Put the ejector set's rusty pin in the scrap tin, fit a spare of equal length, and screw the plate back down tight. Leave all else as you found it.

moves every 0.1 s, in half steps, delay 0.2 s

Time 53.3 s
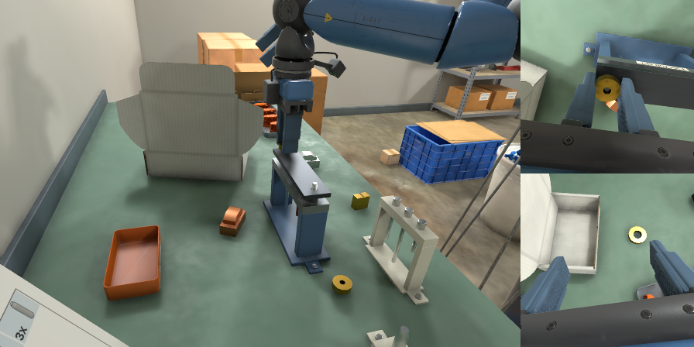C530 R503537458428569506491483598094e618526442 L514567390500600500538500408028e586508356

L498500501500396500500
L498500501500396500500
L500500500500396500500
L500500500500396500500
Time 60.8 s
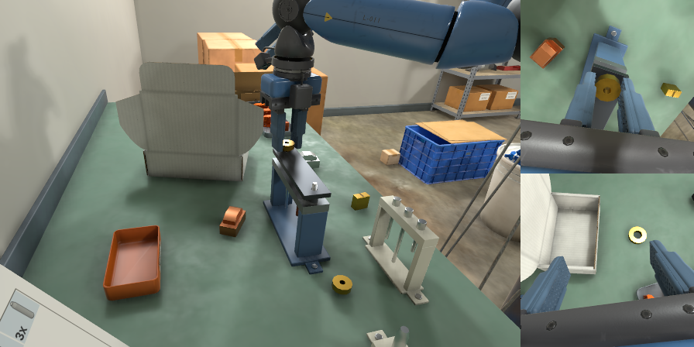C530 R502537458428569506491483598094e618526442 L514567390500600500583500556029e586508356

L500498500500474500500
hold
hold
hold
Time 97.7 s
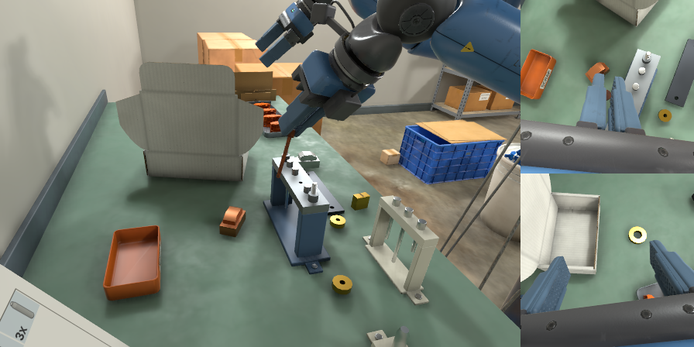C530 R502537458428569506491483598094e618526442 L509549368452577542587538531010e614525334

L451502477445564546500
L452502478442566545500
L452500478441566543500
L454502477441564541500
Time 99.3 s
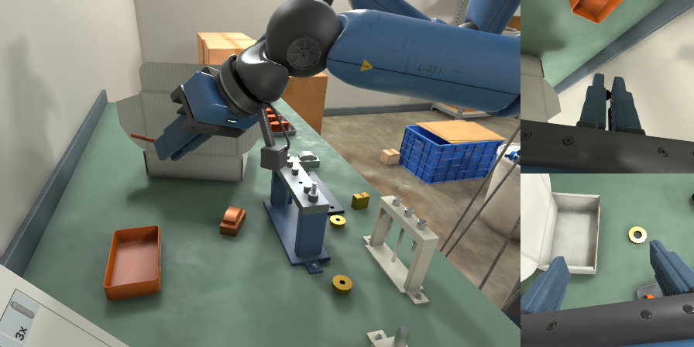C530 R502537458428569506491483598094e618526442 L465552349427565522437449441010e588513333

L455500479425554525500
L456500478427552524500
L457500480430548522500
L469500485448534517500
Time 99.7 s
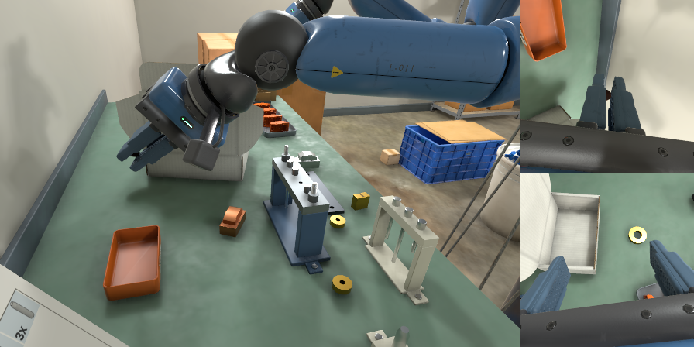C530 R502537458428569506491483598094e618526442 L455552345423561517439421507010e580507333

L481500490466520509500
L493500495482510505500
hold
hold
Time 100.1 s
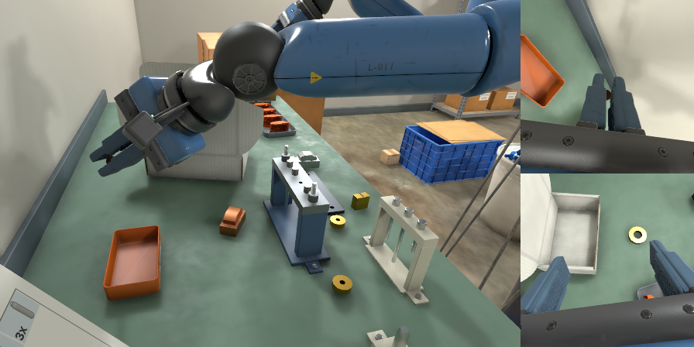C530 R502537458428569506491483598094e618526442 L450552343420558515451422539010e575503332

hold
hold
R500508500e500508500 L500508500e500508500
R500522500e500522500 L500520500e500522500
R500536500e500536500 L500534500e500536500
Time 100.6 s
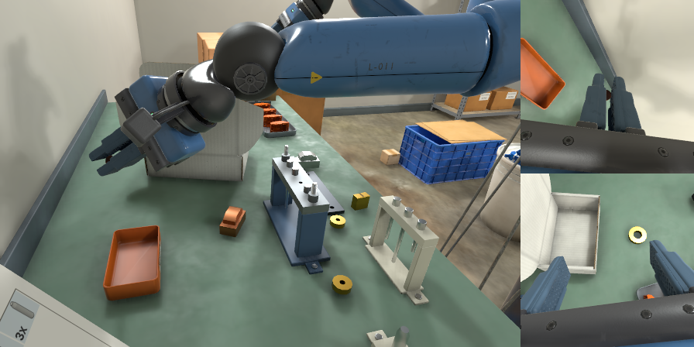C530 R502537458428569506491483598094e618527442 L450552343420558515451422540010e575504333

R500546500e502542499 L500546500e498540501
R500552500e504542500 L500552500e497540499
R500544500e502542499 L500546500e498540501
R502540499e500542500 L500542500e500542500
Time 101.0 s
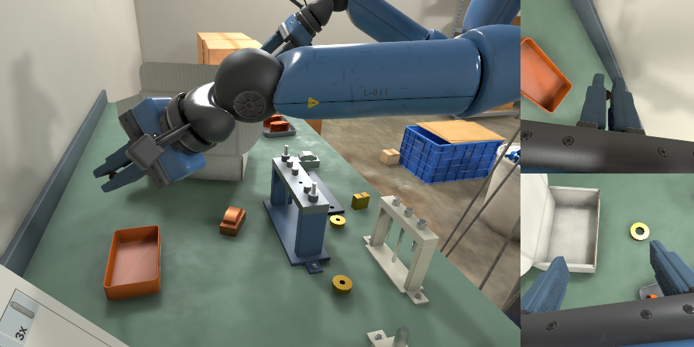C530 R502546458428569506491483598094e618535442 L450561343420558515451422540010e575512333

R502540499e500542500 L503540501e500542500
R503540501e500540500 L503538501e502542499
R501538502e500540500 L500538500e500540500
R500538500e500540500 L500538500e500540500
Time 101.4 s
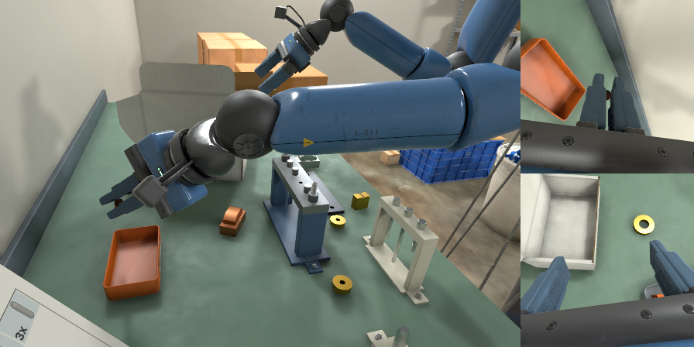C530 R502556458428569506491483598094e618544442 L450571343420558515451422539010e575521333

R500534500e498540501 L500534500e502540499
R500524500e496538500 L500524500e504542500
R500510500 L500510500
hold
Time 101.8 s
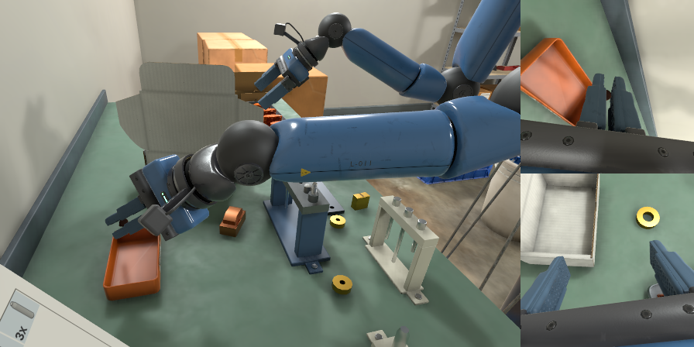C530 R502564458428569506491483598094e618553442 L450579343420558515451422540010e575530333

hold
hold
hold
L502510499
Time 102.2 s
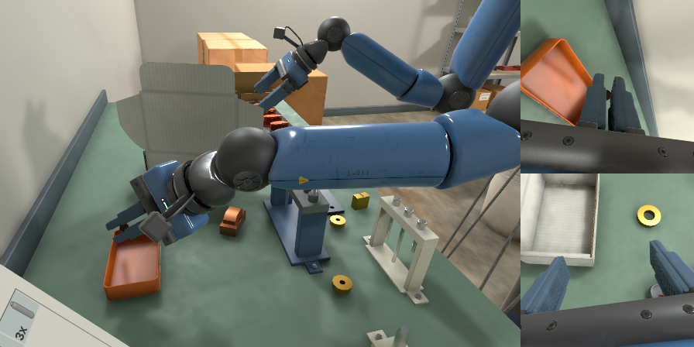C530 R502564458428569506491483598094e618553442 L450579343420558515451422540010e575531333

L504520500
L504530500
L504534500
L502528499
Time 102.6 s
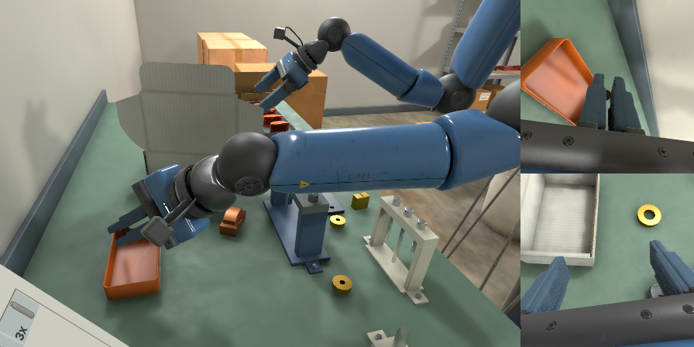C530 R502564458428569506491483598094e618553442 L450583343420558515451422539010e575530333

L502520499500500500517
L500510500
hold
hold
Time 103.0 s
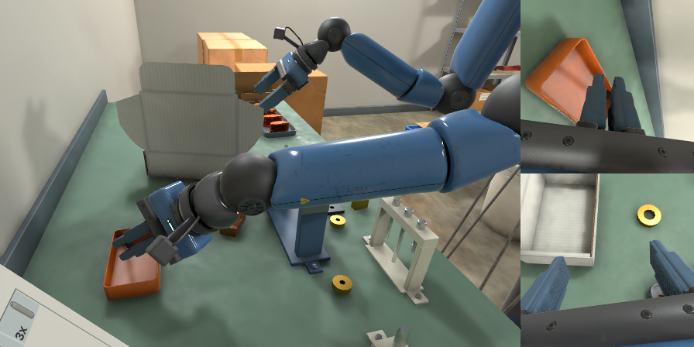C530 R502564458428569506491483598094e618553442 L451588343420558515451422539010e573529333

hold
hold
hold
hold
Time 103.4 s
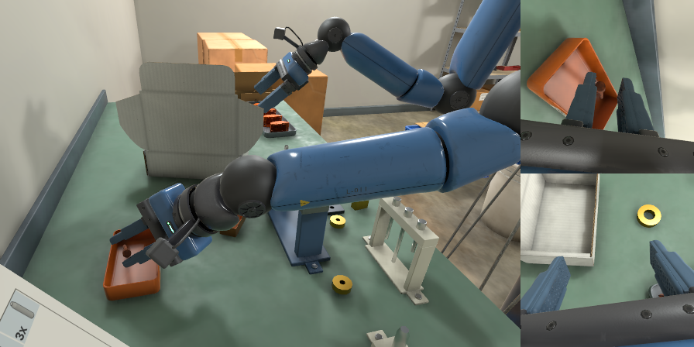C530 R502564458428569506491483598094e618553442 L450588343420558515451422539027e573529333

hold
hold
hold
R502496499 L500496500
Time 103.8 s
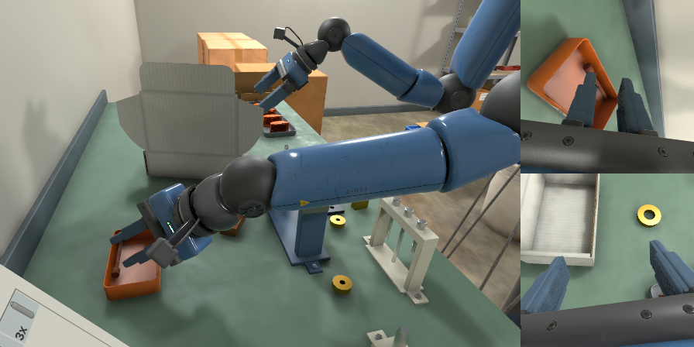C530 R502564458428569506491483598094e618553442 L450588343420558515451422539027e573529333

R502484499e500486500 L500484500e500484500
R500468500e500468500 L502468499e499466498
R500454500e498456501 L502454499e502458499
R503448501e496456500 L503446501e504462500
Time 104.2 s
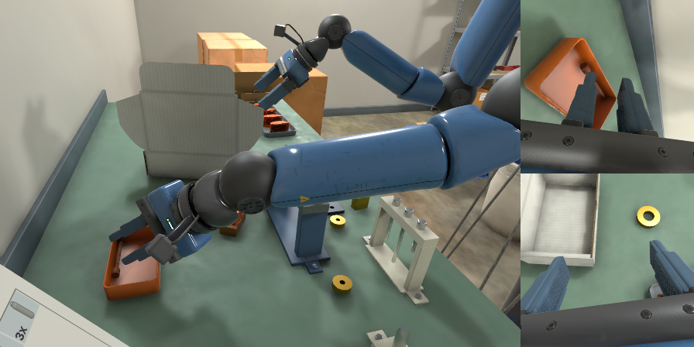C530 R502561458428569506491483598094e618550442 L450585343420558515451422539027e573525333

R503450501e498458501 L501448502e504462500
R500456500e498458501 L500456500e500460500
R500460500e500460500 L500460500e499458498
R500460500e500458500 L500458500e499458498
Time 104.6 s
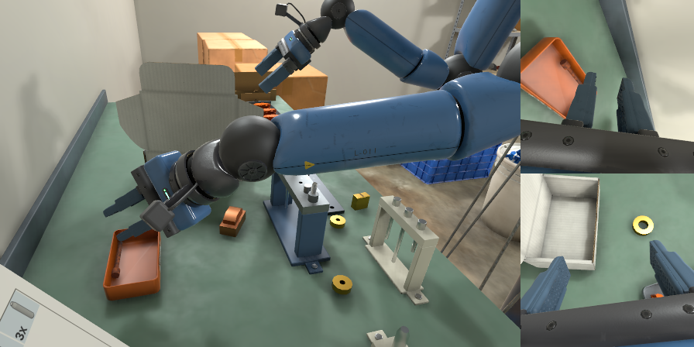C530 R502550458428569506491483598094e617541442 L451574343420558515451422540027e574517333

R500460500e500458500 L500458500e499456498
R500466500e502460499 L502466499e496454500
R502480499e504470500 L502480499e493462499
hold
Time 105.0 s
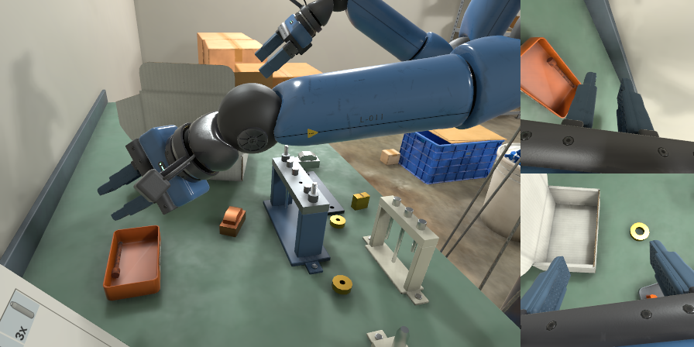C530 R502541458428569506491483598094e617531442 L450565343420558515451422539027e574507332

hold
R498498501 L498500501
hold
hold
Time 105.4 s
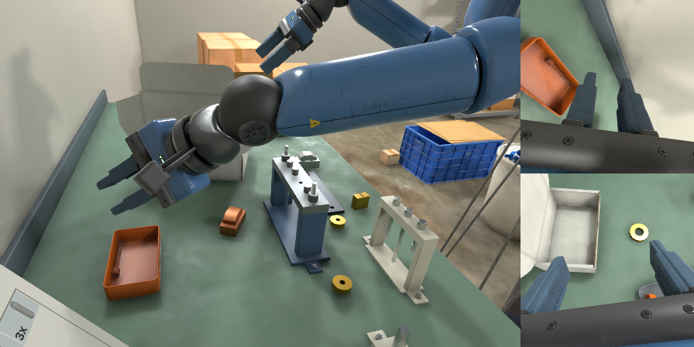C530 R502541458428569506491483598094e618530442 L450565343420558515451422539027e573505332

L515496503508496493500
L534496504519490485500
L562496510533478473500
L585494513545466462500
